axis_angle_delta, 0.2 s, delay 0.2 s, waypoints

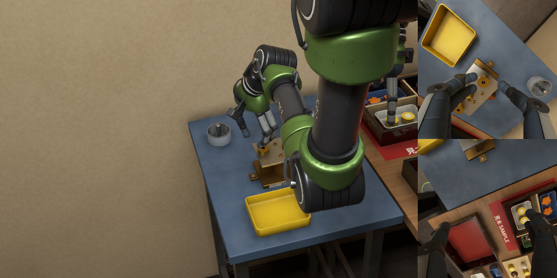R 587 71 195, 0 0 -100, 100 0 0, 126, tips 0 -75 146, 12 74 147, -12 74 147. L 532 379 139, -2 -1 -100, 62 79 -2, 35, tips 0 27 145, 12 -25 146, -12 -25 146. Base. Camera -476 298 965, 76 15 -63, 10 -99 -11

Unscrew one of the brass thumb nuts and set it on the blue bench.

right position: 0.0 0.0 -0.1; rotation: 0.82 -0.56 -0.09 0.1
left position: 1.3 -1.7 -0.3; rotation: -0.13 -0.06 -0.99 3.9; gripper: 3.6; thumb: 0.0 0.1 0.0; index: 0.0 0.0 0.0; middle: 0.0 0.0 0.0
